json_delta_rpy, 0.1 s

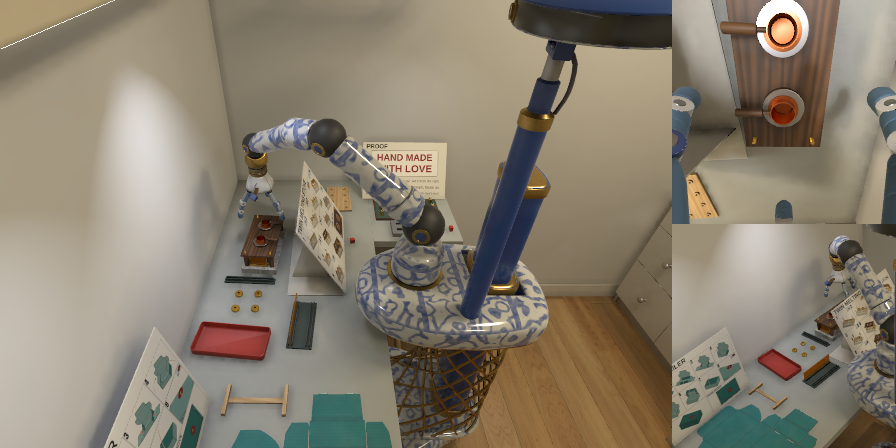R 541 -304 167, -1 -6 -100, 83 -55 3, 142, tips 0 -82 147, 71 41 146, -71 41 146. Base. Camera 308 827 993, -1 -78 -62, -100 1 1

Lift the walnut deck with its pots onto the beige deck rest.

{"arm": {"position": {"x": -0.7, "y": -0.6, "z": -12.9}, "rotation": {"roll": 0.0, "pitch": 0.0, "yaw": -0.5}}}
